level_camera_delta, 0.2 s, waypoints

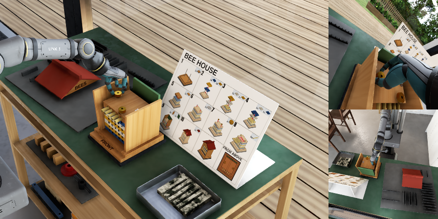R -151 958 1363, -1 100 0, 97 0 25, 11, tips 15 23 104, 14 57 105, 5 38 52. Base. Camera 1131, 0 60 80, 100 -1 0

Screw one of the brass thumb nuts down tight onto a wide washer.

R501500499500441499503t500498500i500502500m500500500 B501500500
